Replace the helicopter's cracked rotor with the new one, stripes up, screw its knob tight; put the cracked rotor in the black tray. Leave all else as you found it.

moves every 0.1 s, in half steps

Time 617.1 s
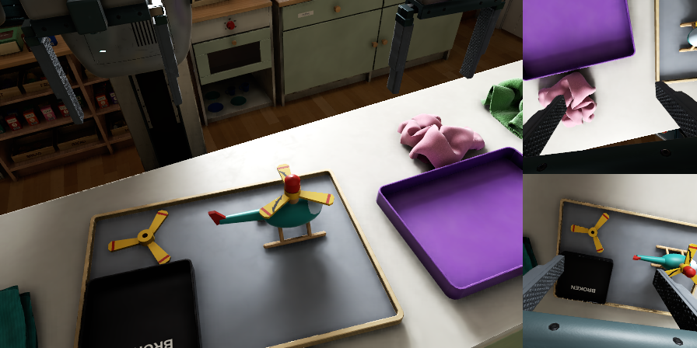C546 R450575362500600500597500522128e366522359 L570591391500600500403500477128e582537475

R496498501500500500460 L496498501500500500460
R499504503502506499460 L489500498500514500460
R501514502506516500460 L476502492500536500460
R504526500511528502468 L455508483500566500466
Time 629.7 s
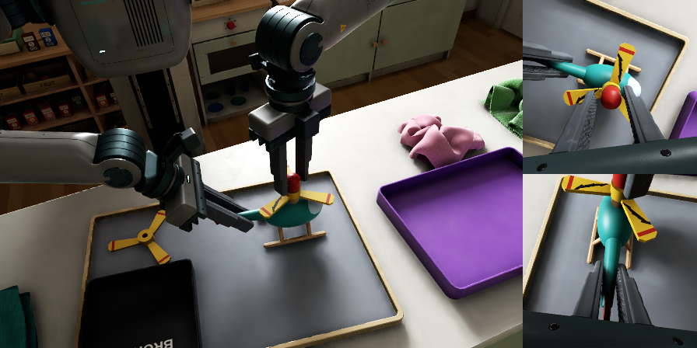C546 R487641361563577512519500402018e362569351 L508622365500600500581500559040e566544426

hold
L499498503499502498460
hold
hold
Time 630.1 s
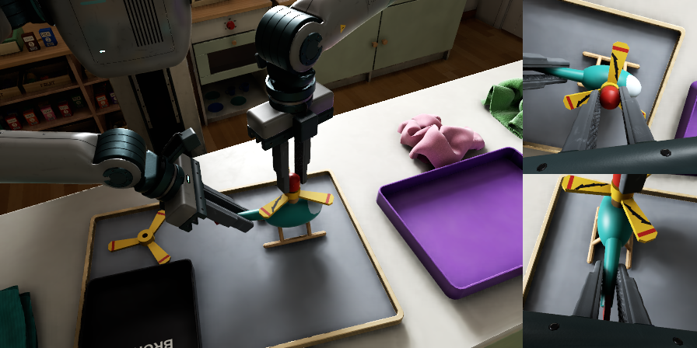C546 R487641361563577512519500402018e362569351 L508622365500600500584500554027e566544426

hold
L496498501500492500500
L496498501500454500500e493492494
L496498501500410500500
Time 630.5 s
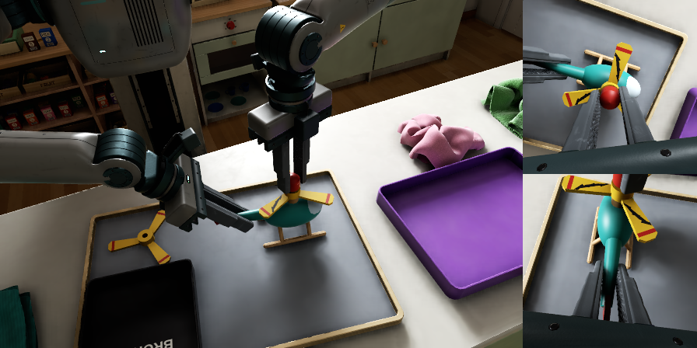C546 R487641361563577512519500402018e362569351 L508622365500600500575500566027e566544426

L496498501500378500500e495484498
L496498501500364500500
L496496501500362500500
L496496501500362500500e495486498
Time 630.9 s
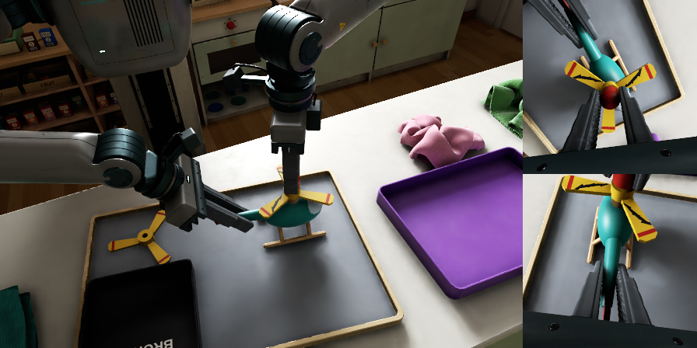C546 R487641361563577512519500402018e362569351 L508622365500600500505500600027e565541427

L496496501500362500500
L496496501500362500500e492482496
L496496501500362500500
L496498501500362500500e492482496
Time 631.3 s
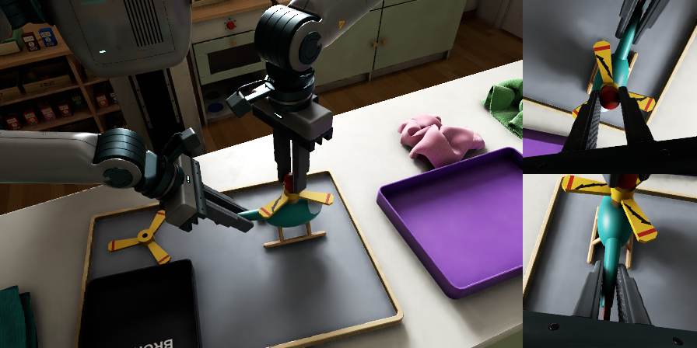C546 R487641361563577512519500402018e362569351 L508621365501600500429500570027e565538427

L496498501501362502500
L496498501501362502500
L496496501500362500500e492486495
L496496501500362500500
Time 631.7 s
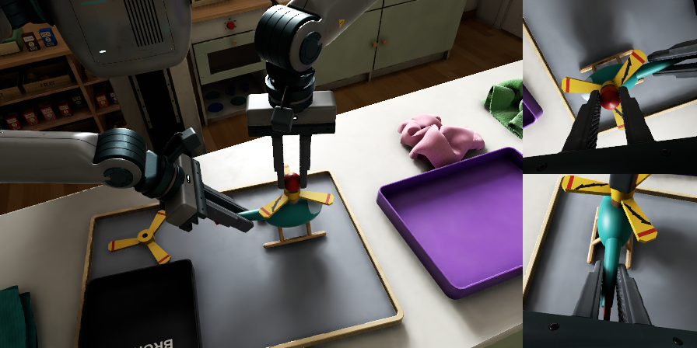C546 R487641361563577512519500402018e362569351 L508621365501600500400501494027e564535427

L496496501500364500500e490480495
L496498501499364503500
L496498501498362501500e490480497
L496496501498362501500
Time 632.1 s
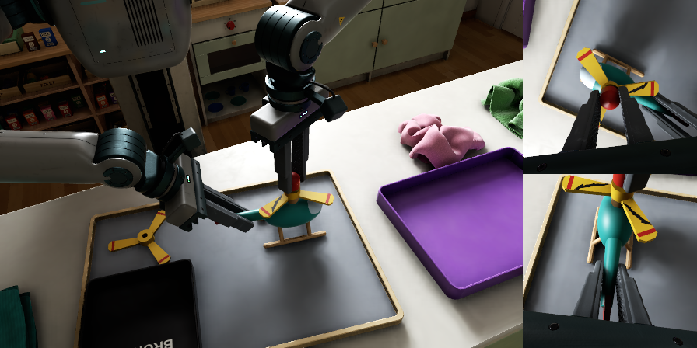C546 R487641361563577512519500402018e362569351 L508621365501600500438500422027e562532427

L496496501500362500500e488478496
L496496501498364501500
L496496501498362501500e488478496
L496498501498370501500
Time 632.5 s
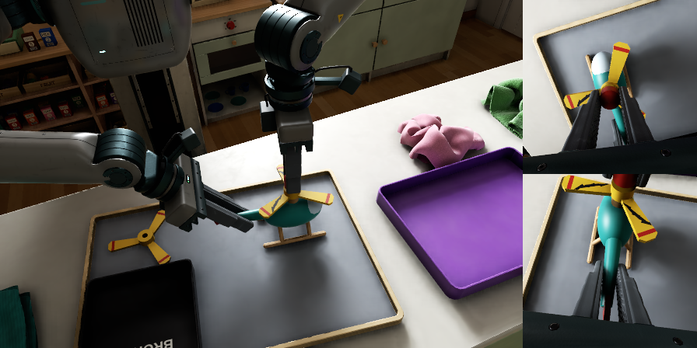C546 R487641361563577512519500402018e362569351 L508621365500600500516500401027e561528427

L496498501498408501500
hold
hold
L496498500500498500500
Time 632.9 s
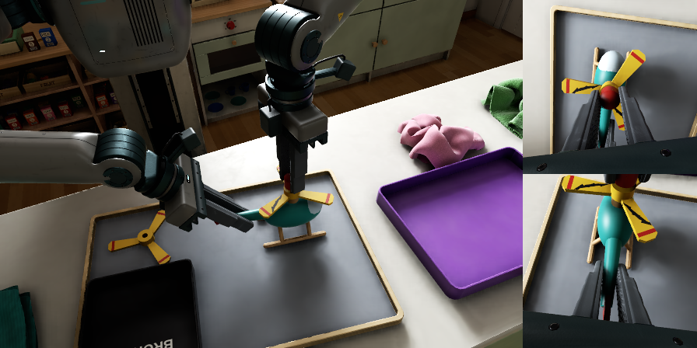C546 R487641361563577512519500402018e362569351 L508621365500600500545500411027e560526427

hold
hold
L498498501500500500500
hold
hold
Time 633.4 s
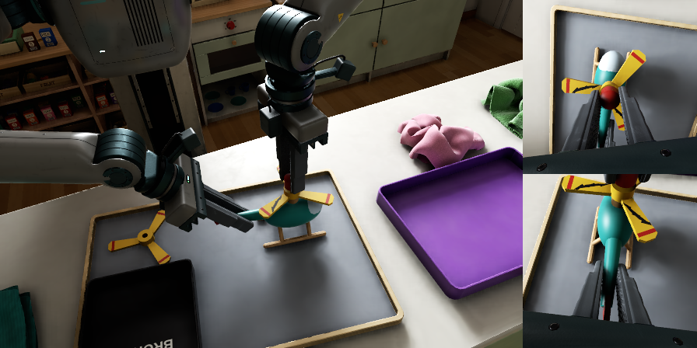C546 R487641361563577512519500402018e362569351 L508621365500600501545500411027e560526426

hold
L496498501500500500513
hold
hold
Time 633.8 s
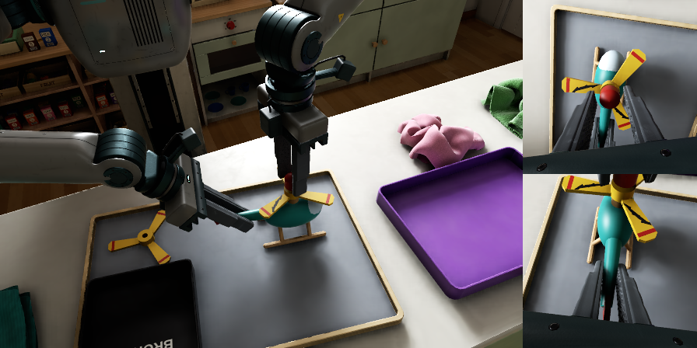C546 R487641361563577512519500402018e362569351 L508621365500600501545501411040e560526426

hold
L499498503500504500500
L499498503498540501500e513530500
L498498501498584501500
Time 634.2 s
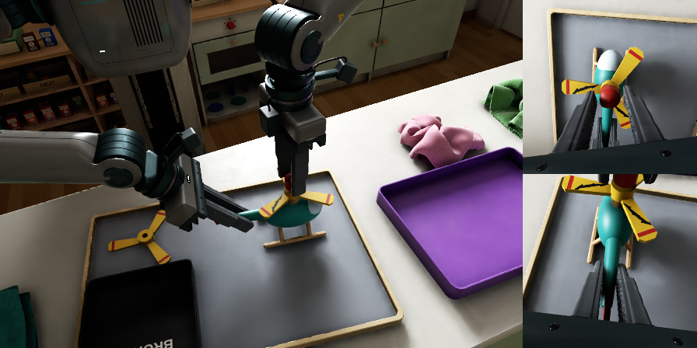C546 R487641361563577512519500402018e362569351 L508621365500600500533500406040e560527427

L499498503500618500500
L498498501500632500500
L496498501500636500500
L498498501500638500500e505522496
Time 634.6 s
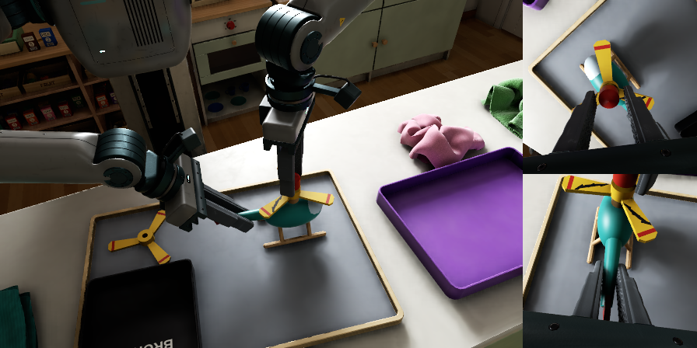C546 R487641361563577512519500402018e362569351 L508621365500600500456500410040e563534427

L499498503500638500500
L499498503500638500500
L499498503500636500500e502518495
L498496501500636500500
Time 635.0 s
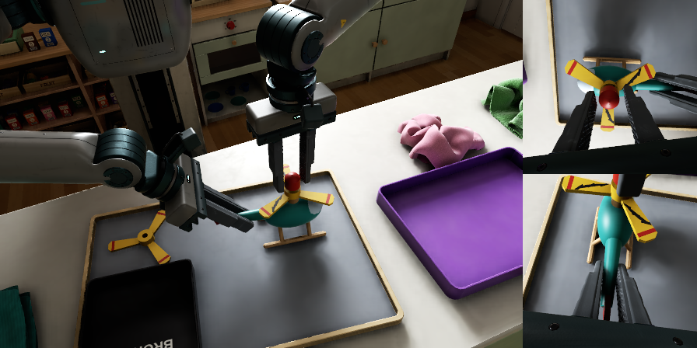C546 R487641361563577512519500402018e362569351 L508621365500600500404500472040e564537427

L498498501499638498500
L496498501499638498500e502516495
L496498501500638500500
L496498501500636500500e500512496
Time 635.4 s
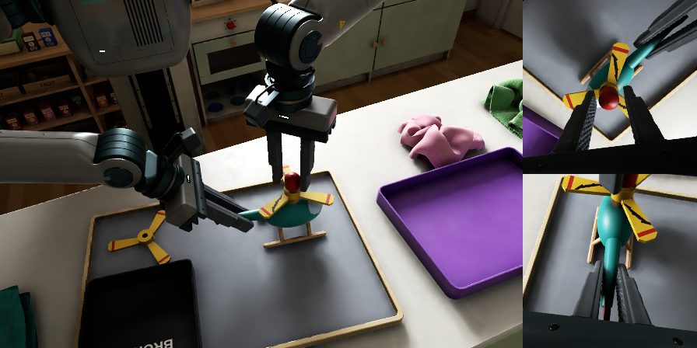C546 R487641361563577512519500402018e362569351 L508621365500600500415500553040e565540427

L499498503500636500500
L499498503500638500500
L498498501500638500500e500514496
L498498501500638500500
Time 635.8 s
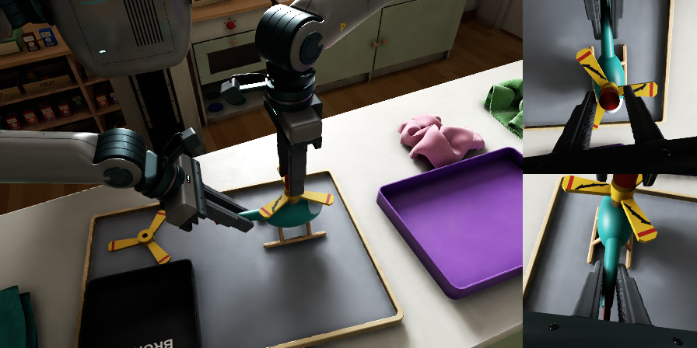C546 R487641361563577512519500402018e362569351 L508621365500600501482499598040e566542426

L498496501498636501500
L498498501498636501500e501512497
L499498503500638500500
L498498501499634498500
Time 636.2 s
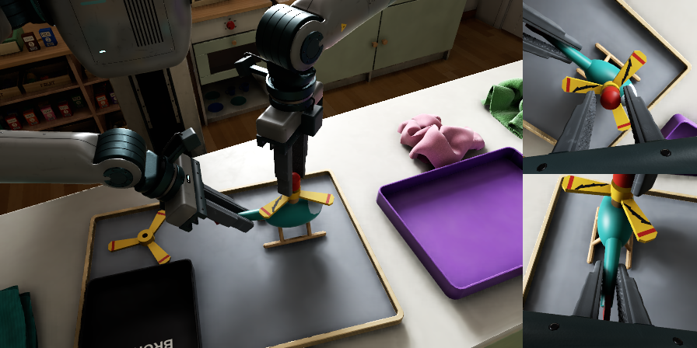C546 R487641361563577512519500402018e362569351 L508621365500600500561500579040e566544426

L496498501500600500500
L499498503500554500500
hold
L498498501500504500460
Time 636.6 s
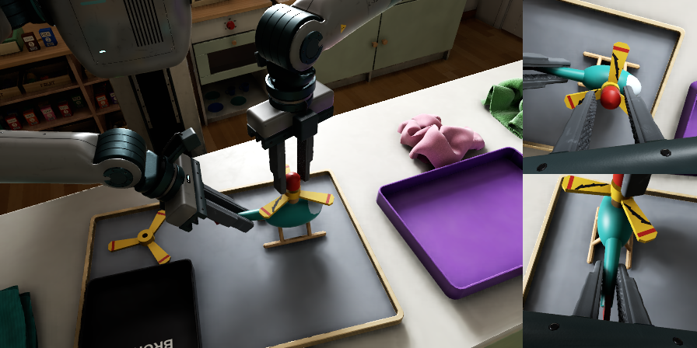C546 R487641361563577512519500402018e362569351 L508621365500600500584500554040e566546426

hold
hold
hold
L496498501498496501500
L496498501498462501500e497492499
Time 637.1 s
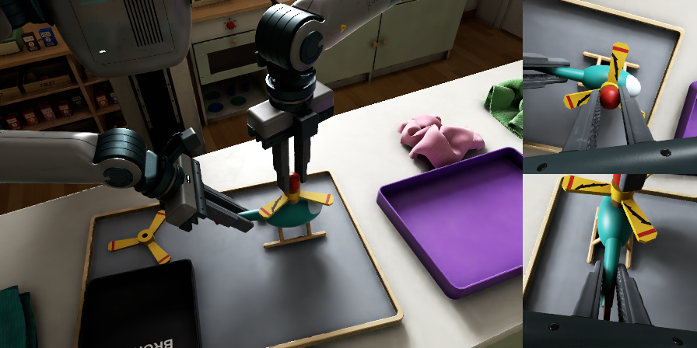C546 R487641361563577512519500402018e362569351 L508621365500600500583500555027e566546426

L496498501500416500500
L496498501500382500500
L496498501500368500500e494488496
L496498501500364500500
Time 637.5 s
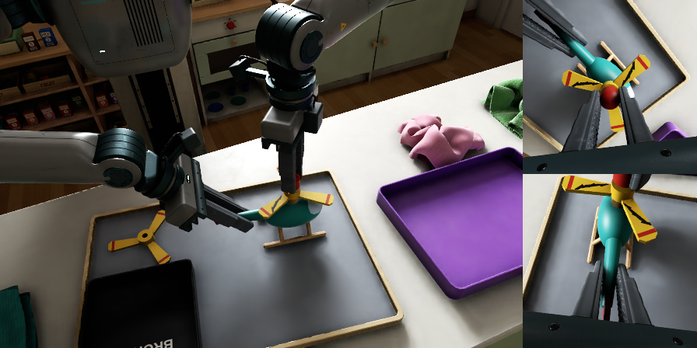C546 R487641361563577512519500402018e362569351 L508621365500600500530500596027e566544427

L496498501500362500500
L496498501500362500500e494488496
L496498501500362500500
L496498501500362500500
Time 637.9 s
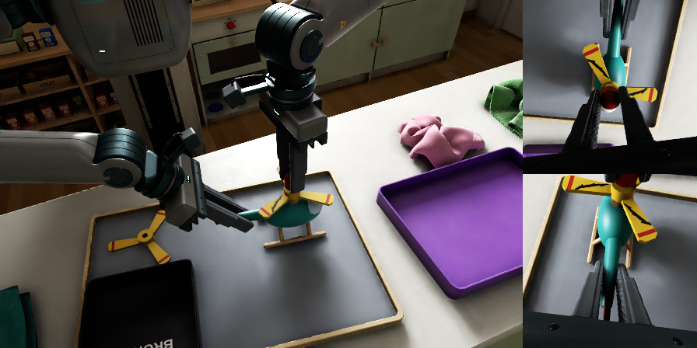C546 R487641361563577512519500402018e362569351 L508621365500600500449500586027e566541427

L496498501500362500500e495486498
L496498501500362500500
L496498501500362500500
L496498501500364500500e495486498
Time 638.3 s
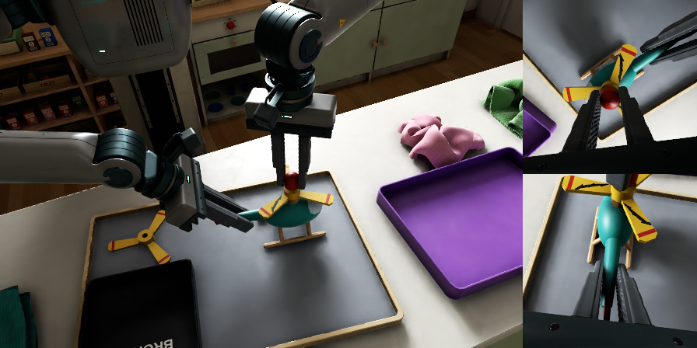C546 R487641361563577512519500402018e362569351 L508621365500600500402500519027e565539427

L496498501501364502500
L496498501501362502500e492482496
L496498501500362500500
L494498502500362500500
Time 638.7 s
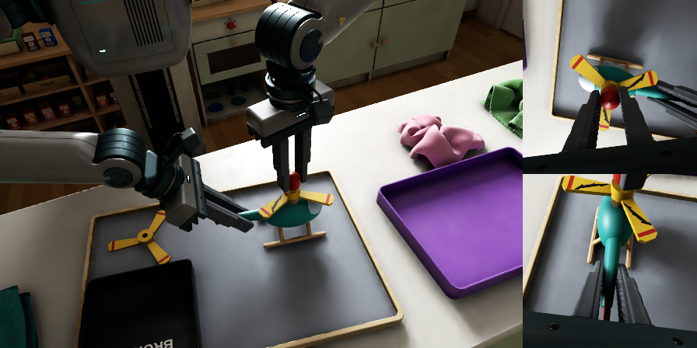C546 R487641361563577512519500402018e362569351 L508621365501600500420500440027e564536427

L494498502500364500500e492484496
L496498501501364502500
L496498501499362503500
L496498501498362501500e490482497
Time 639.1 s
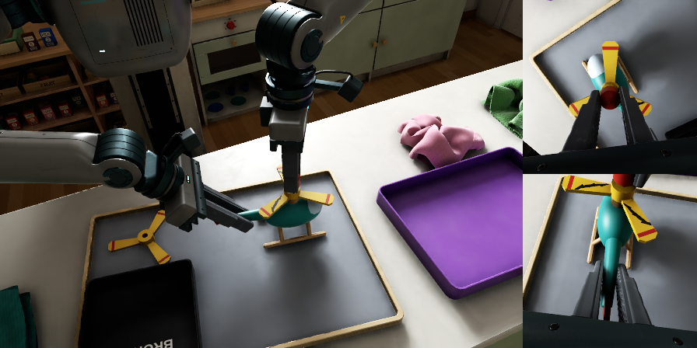C546 R487641361563577512519500402018e362569351 L508621365500600500491500400027e563533427

L496498501500366500500
L494498502500400500500
hold
L496498501500480500500
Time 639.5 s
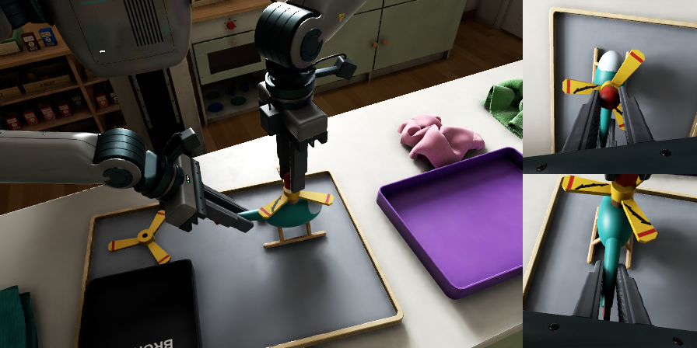C546 R487641361563577512519500402018e362569351 L508620365500600500544500410027e562530427

hold
hold
L496498501500502500513
hold
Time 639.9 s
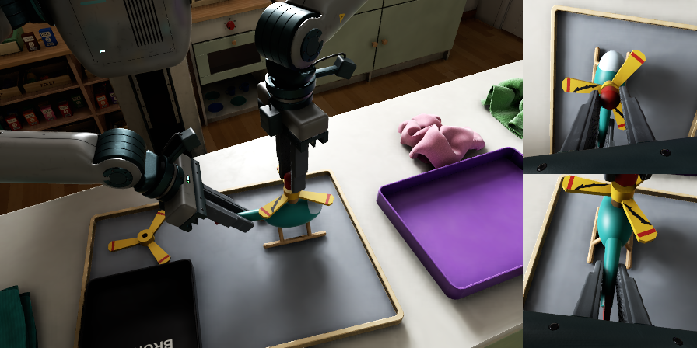C546 R487641361563577512519500402018e362569351 L508620365500600500545500411040e562530427

hold
hold
L498498501500504500500
L498498501500538500500e501504497
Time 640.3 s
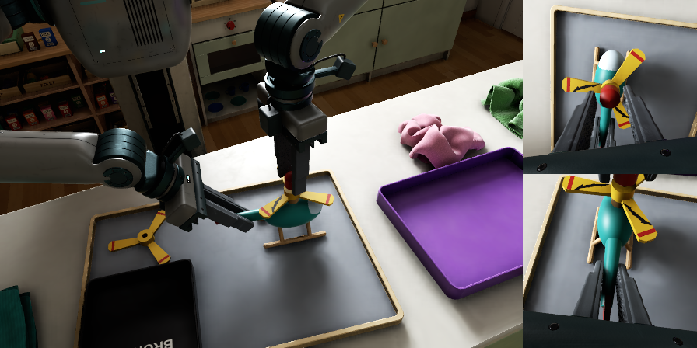C546 R487641361563577512519500402018e362569351 L508621365500600500543500410040e562530427

L498498501500582500500
L497498503500618500500
L497498503500632500500e505522496
L499498503500636500500
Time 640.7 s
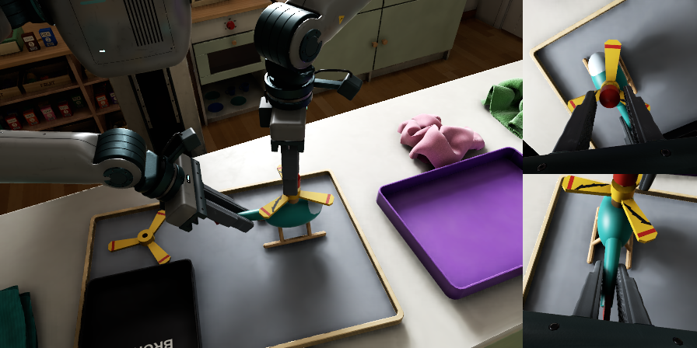C546 R487641361563577512519500402018e362569351 L508621365500600500476500403040e563533427

L498498501500638500500e502518495
L498498501500638500500
L498498501500638500500
L499498503500636500500e503518497
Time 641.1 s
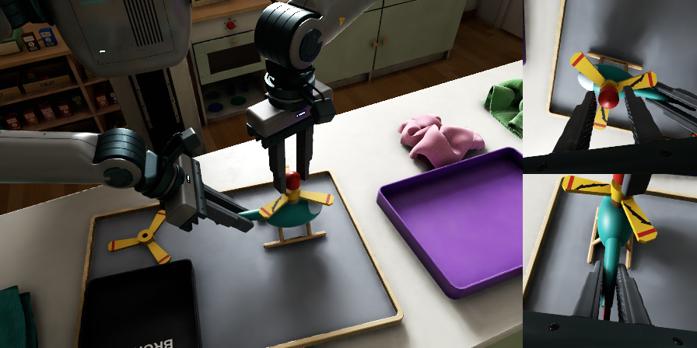C546 R487641361563577512519500402018e362569351 L508621365500600500412500453040e564536427

L498498501500636500500
L498498501500638500500
L498498501500638500500e502516495
L498498501500638500500
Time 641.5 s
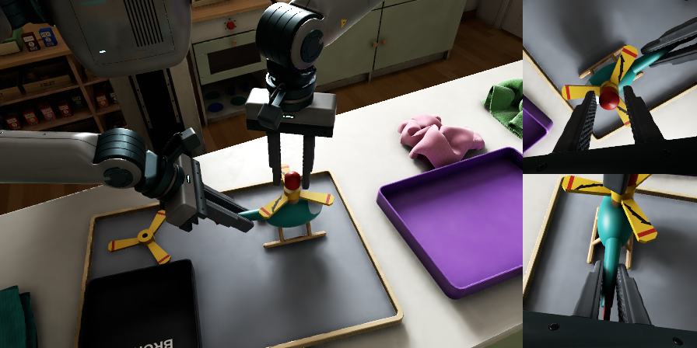C546 R487641361563577512519500402018e362569351 L508621365500600500406500534040e565539427

L497498503500636500500
L497498503499636498500e500514496
L498498501500638500500
L498498501500638500500e500512496
